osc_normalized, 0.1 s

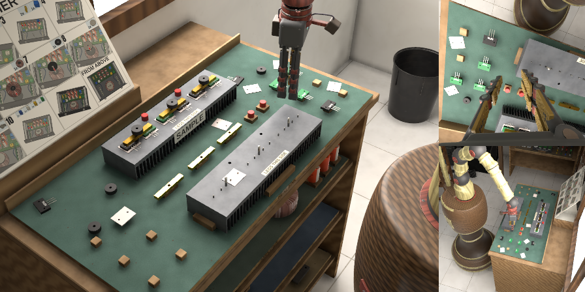R 168 -488 113, 1 1 -100, 55 83 1, 44. Base. Camera 616 502 890, -20 -72 -67, -96 28 -2

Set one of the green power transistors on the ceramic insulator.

[-0.087, -0.089, -0.053, -0.005, 0.003, -0.138, 0.34, 0.000, 0.000, 0.000]
